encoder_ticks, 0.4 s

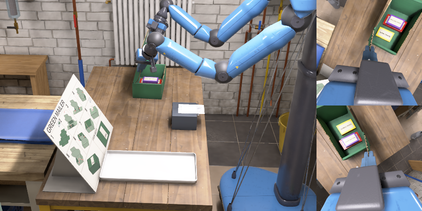R joints 23 33 90 33 -104 -76, 653 -331 184, 43 39 -81, 86 -45 25, 2. L joints -13 39 79 24 -91 -63, 694 -16 184, 32 -49 -81, -95 -21 -25, 2. Torso joints 721. Base. Camera 643 1732 1008, -2 -86 -51, -100 2 0
2309,2428,3074,2420,866,1185,2,1902,2493,2952,2319,1014,1336,2,721,0,0,2048

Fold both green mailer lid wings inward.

2258,2280,3275,2308,992,1578,1,1822,2374,3120,2147,1108,1769,0,721,0,0,2048
